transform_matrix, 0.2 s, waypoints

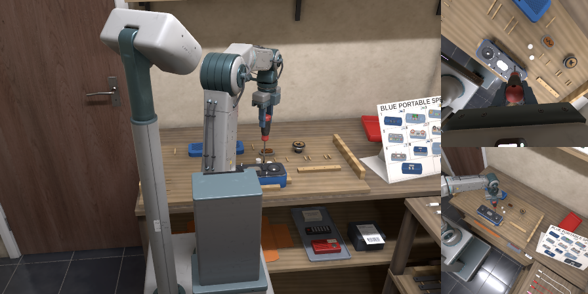R 418 -202 257, -1 0 -100, 71 -71 -1, 31. Base. Camera -734 58 820, 87 -7 -49, -10 -99 -2
matrix: 0.708 0.706 -0.010 0.418 0.706 -0.708 0.004 -0.202 -0.004 -0.010 -1.000 0.257; gripper: 0.031
base: 0.000 0.000 0.000

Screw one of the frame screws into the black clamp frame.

matrix: 0.959 0.282 -0.007 0.418 0.282 -0.959 0.009 -0.202 -0.004 -0.010 -1.000 0.255; gripper: 0.000
